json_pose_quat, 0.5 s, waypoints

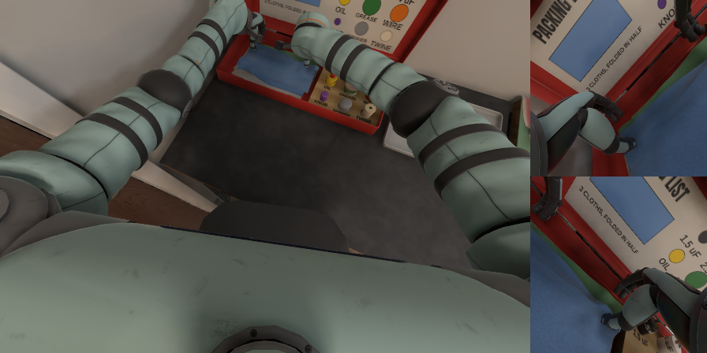R 675 -48 41, 13 -4 -99, 95 -28 14, 38, tips 12 14 104, 18 65 105, 4 65 105. L 727 127 39, 13 -4 -99, -95 28 -14, 39, tips 13 -14 104, 18 -65 105, 3 -64 105. Base. Head 8 66. Camera 110 9 549, 29 6 -95, 14 -99 -2
{"right": {"position": [0.675, -0.048, 0.041], "rotation": [0.056, 0.799, 0.597, 0.042], "gripper": 0.038, "thumb": [0.012, 0.014, 0.104], "index": [0.018, 0.065, 0.105], "middle": [0.004, 0.065, 0.105]}, "left": {"position": [0.727, 0.127, 0.039], "rotation": [0.040, -0.597, 0.799, -0.057], "gripper": 0.039, "thumb": [0.013, -0.014, 0.104], "index": [0.018, -0.065, 0.105], "middle": [0.003, -0.064, 0.105]}, "base": [0.000, 0.000, 0.000], "head": [0.140, 1.152]}

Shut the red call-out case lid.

{"right": {"position": [0.674, -0.049, 0.063], "index": [0.018, 0.066, 0.106], "middle": [0.003, 0.065, 0.105]}, "left": {"position": [0.726, 0.127, 0.061], "gripper": 0.038}}
